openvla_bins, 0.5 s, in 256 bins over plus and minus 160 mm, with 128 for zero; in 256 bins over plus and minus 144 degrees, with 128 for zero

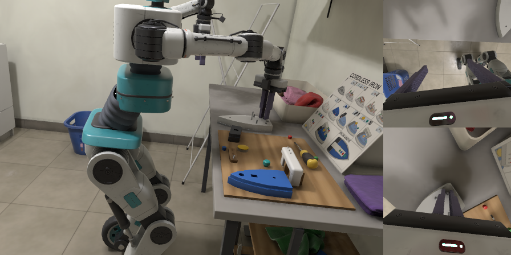R 307 -50 1337, -10 93 36, 70 32 -64, 13. L 39 -326 1515, -10 93 36, 14 37 -92, 128. Base. Camera 451, 10 -93 -36

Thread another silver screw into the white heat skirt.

128 128 128 128 128 128 1 128 128 128 128 128 128 255 128 128 128
